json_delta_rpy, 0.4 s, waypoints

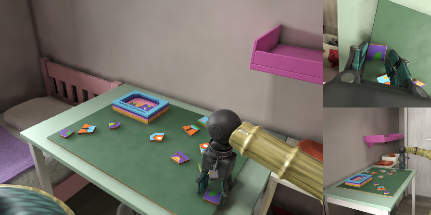R 423 -411 36, 0 0 -100, 62 78 -1, 58. Camera -114 -228 619, 87 -4 -49, -3 -100 2

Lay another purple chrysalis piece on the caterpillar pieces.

{"arm": {"position": {"x": -1.2, "y": -0.1, "z": -5.5}, "rotation": {"roll": 0.0, "pitch": 0.0, "yaw": -0.4}}}
